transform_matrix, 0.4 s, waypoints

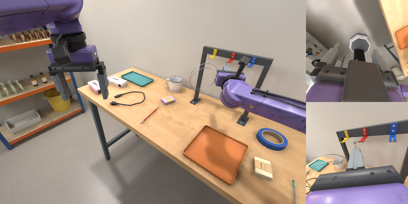R 737 -357 284, 96 -28 1, -28 -96 -2, 0. L 498 155 328, 0 0 -100, 0 -100 0, 94. Camera 138 -6 545, 82 -5 -57, -6 -100 0
right matrix: -0.012 -0.285 0.959 0.737 -0.019 -0.958 -0.285 -0.357 1.000 -0.022 0.006 0.284; gripper: 0.000
left matrix: 1.000 0.000 0.000 0.498 0.000 -1.000 0.000 0.155 0.000 0.000 -1.000 0.328; gripper: 0.094

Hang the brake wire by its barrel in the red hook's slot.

right matrix: -0.013 -0.278 0.960 0.752 -0.009 -0.961 -0.278 -0.371 1.000 -0.012 0.010 0.284
left matrix: 1.000 0.000 0.000 0.498 0.000 -1.000 0.000 0.154 0.000 0.000 -1.000 0.328
